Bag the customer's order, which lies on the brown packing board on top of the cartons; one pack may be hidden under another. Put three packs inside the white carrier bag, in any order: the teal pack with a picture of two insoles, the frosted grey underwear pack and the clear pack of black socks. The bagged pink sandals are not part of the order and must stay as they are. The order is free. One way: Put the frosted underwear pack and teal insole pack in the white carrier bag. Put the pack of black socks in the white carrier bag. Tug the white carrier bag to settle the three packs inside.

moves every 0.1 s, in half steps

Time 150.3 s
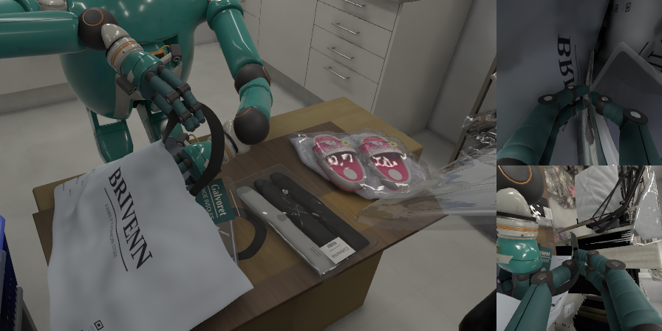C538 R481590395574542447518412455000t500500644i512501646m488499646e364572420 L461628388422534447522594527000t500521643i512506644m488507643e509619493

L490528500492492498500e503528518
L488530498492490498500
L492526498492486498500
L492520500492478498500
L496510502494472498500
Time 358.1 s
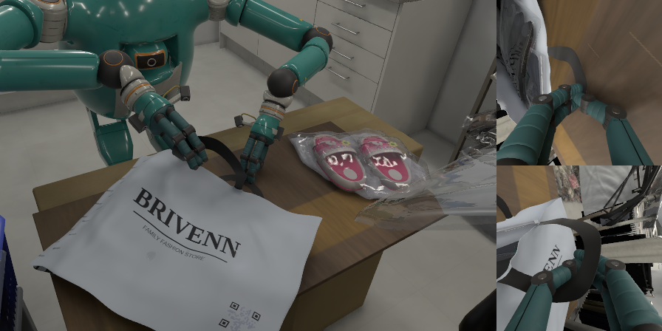C538 R482611396569543442515413454000t500500644i512500645m488499646e368582418 L507653438467574441536568564000t500498643i512497647m488498647e556609541

R527512519506498504500 L520508499502504500500
R527512519506498504500 L524508497502506500500
R527512519504498506500 L526508495502508498500
R527512519504498506500e534496499 L528510495502508498500
R527512517506498504500e530496499 L530510493504510500500
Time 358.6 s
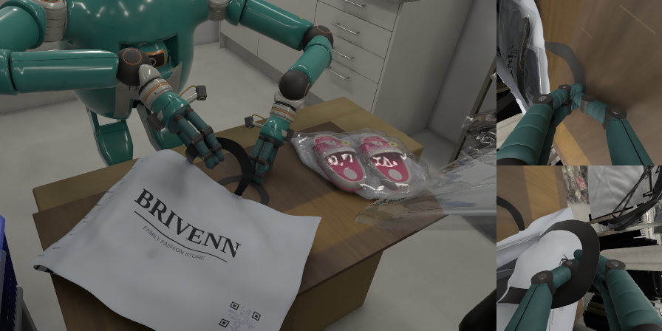C538 R489614401568549446520416450000t500500644i512500645m488499646e377583417 L512653437464574443540568562000t500498643i512497647m488498647e556608542

R527512519506496504500 L530510493504510500500
R525518519506496506500 L528510491504510500500
R524514515504498506500 L528510489502510500500
R522518513504498506500t500522485 L528510487502510500500
R520520511504498504500 L528508487504510498500
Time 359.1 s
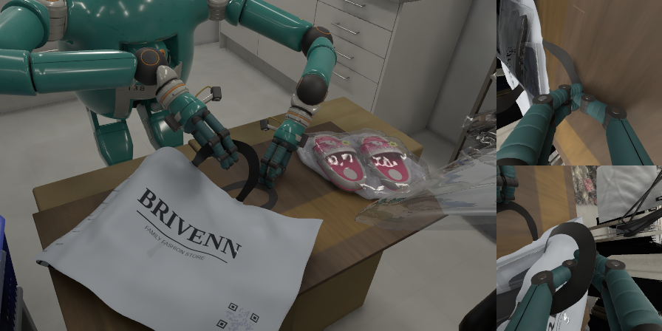C538 R496618406567554450525419447000t500500644i512500645m488499646e384584417 L519653434458573447545568558000t500498643i512497647m488498647e555608539

R518522511506498504500 L528508485504510498500
R518524511506498506500 L526508485502510500500
R518522511506498506500 L524510485502510500500
R518522509504500506500 L524508483502510498500
R518522509504500504500 L523508481502512498500
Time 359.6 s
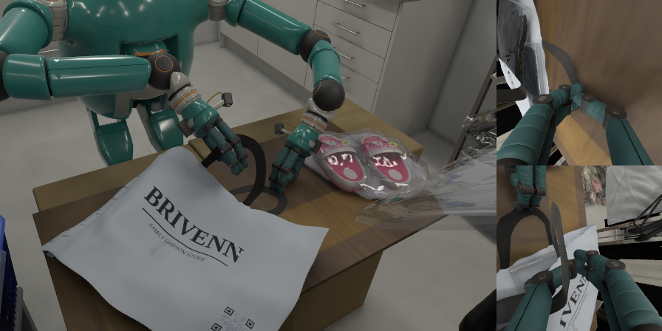C538 R501624409565560454530423443000t500500644i512500645m488499646e390586418 L525653430454574451551567553000t500498643i512497647m488498647e553609533

R518524511506498504500 L521508481502512500500
R518524511506498506500 L521508479502510500500
R516520510504498506500 L519508481502510500500
R510512506 L514508490
hold
